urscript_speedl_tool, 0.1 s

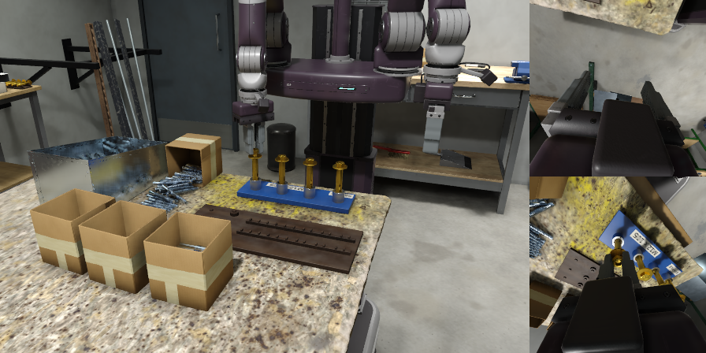R -33 377 1072, 0 100 -1, 88 0 47, 18. L 346 294 873, 0 100 0, 37 0 93, 94. Base. Camera 509, -1 39 92, 100 2 0

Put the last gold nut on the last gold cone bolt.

speedl(in_tool([0.002, 0.002, -0.006, -0.02, 0.00, -2.14]), a=5) # right
rq_move(227) # right
speedl(in_tool([0.000, 0.000, 0.000, 0.00, 0.00, 0.00]), a=5) # left
rq_move(1) # left
set_base([0.000, 0.000, 0.00])
